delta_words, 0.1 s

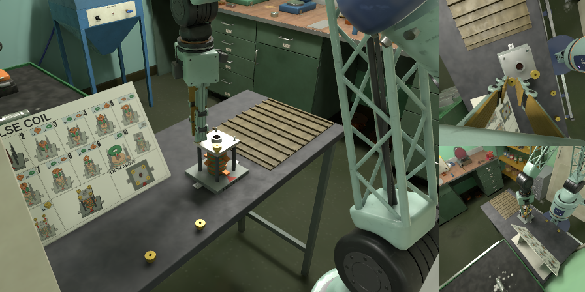R -57 540 890, 0 100 0, 34 0 -94, 24. Base. Camera 693, 0 55 83, 100 0 0

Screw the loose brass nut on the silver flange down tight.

R up 1 cw 9 close 6 B500500500
